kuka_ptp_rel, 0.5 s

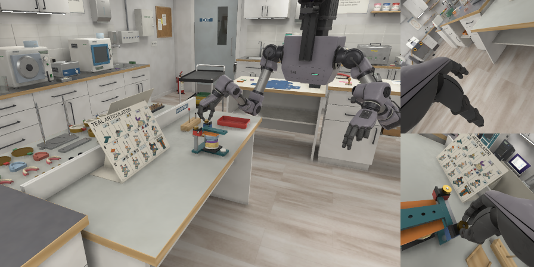R joints 15 9 113 -15 -97 35, 499 -374 166, 2 0 -100, 76 -65 2, 15, tips 14 31 124, 22 61 124, 5 61 124, -12 41 61, -27 39 56. L joints 7 40 129 40 -89 16, 469 360 214, 0 0 -100, -98 17 0, 96, tips 15 10 124, 26 -103 125, 5 -104 125, -11 -40 66, -27 -37 59. Torso joints 733. Base. Camera 1635 517 650, -72 -59 -37, -64 77 0

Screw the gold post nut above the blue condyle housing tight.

R: PTP_REL {A1 9.58, A2 -6.79, A3 -16.97, A4 -21.68, A5 -12.86, A6 31.90}
R: GRIP(0.3)
R: SET_thumb({thumb_x 0.5, thumb_y 1.1, thumb_z -0.7})
R: SET_little({little_x -0.2, little_y -0.1, little_z -0.9})
L: PTP_REL {A1 -0.13, A2 0.18, A3 0.08, A4 0.09, A5 0.10, A6 0.12}
